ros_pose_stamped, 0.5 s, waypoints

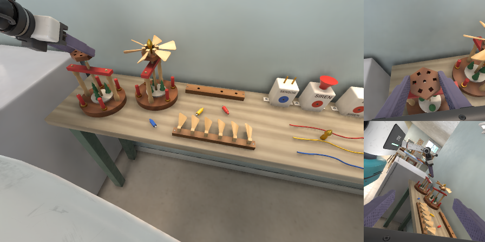R 327 -279 264, 8 99 -7, 90 -4 43, 128. L 479 541 218, 70 15 -70, 21 -98 0, 61. Base. Head 24 49. Camera 141 32 466, 60 27 -75, 41 -91 0
right_pose: {position: {x: 0.3271, y: -0.2786, z: 0.2638}, orientation: {x: -0.414, y: -0.603, z: -0.590, w: 0.341}}
right_gripper: {position: 0.1280}
left_pose: {position: {x: 0.4789, y: 0.5408, z: 0.2183}, orientation: {x: -0.916, y: -0.095, z: -0.388, w: 0.040}}
left_gripper: {position: 0.0606}
base: {forward: 0.0000, left: 0.0000, turn_left: 0.000}
head: {pan: 0.427, tilt: 0.849}

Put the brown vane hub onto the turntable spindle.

left_pose: {position: {x: 0.4784, y: 0.5405, z: 0.2010}, orientation: {x: -0.916, y: -0.095, z: -0.388, w: 0.040}}
left_gripper: {position: 0.0507}
base: {forward: 0.0000, left: -0.0001, turn_left: 0.000}
